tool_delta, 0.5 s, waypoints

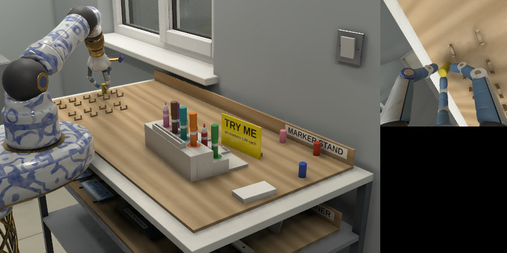R -365 561 1909, 3 93 37, -43 34 -84, 28, tips 0 -21 147, 20 12 146, -19 10 147. Base. Camera 612, -1 37 93, 100 2 0

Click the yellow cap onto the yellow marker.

R500502511500500500475t500508500i493496499m508495498 B500500500
